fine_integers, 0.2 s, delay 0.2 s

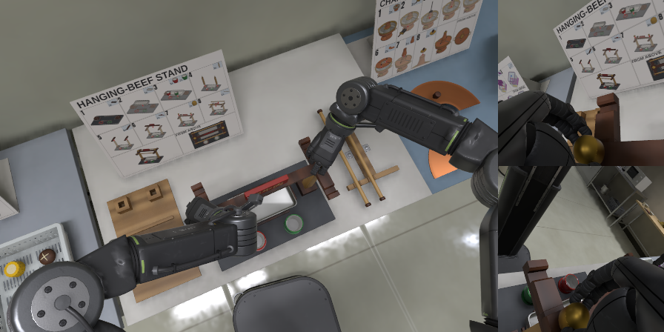R 515 -138 267, 0 0 -100, -70 72 0, 22, tips 13 22 104, 20 56 105, 5 57 105, -9 34 53, -18 32 48. L 465 159 266, 0 1 -100, -71 -70 0, 24, tips 13 -21 104, 20 -58 105, 5 -56 105, -8 -33 55, -18 -33 49. Base. Camera 329 95 1047, 27 -7 -96, -25 -97 0
51466,-13811,26654,-11790,29083,56,2218,1263,2190,10417,2008,5627,10502,492,5710,10517,-863,3413,5324,-1760,3246,4841,46500,15895,26568,-28930,12115,32,2369,1271,-2061,10426,2003,-5755,10478,493,-5625,10518,-801,-3343,5464,-1808,-3288,4933,0,0,0

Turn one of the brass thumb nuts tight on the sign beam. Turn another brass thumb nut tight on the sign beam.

51435,-13776,26669,-9845,29811,69,718,1463,4390,9717,1808,4527,10202,492,4511,10117,-863,3413,5124,-1728,3247,4539,46531,15892,26606,-27857,14411,46,682,1475,-4215,9759,1895,-4645,10178,473,-4428,10017,-799,-3343,5143,-1660,-3288,4653,-7,0,-3
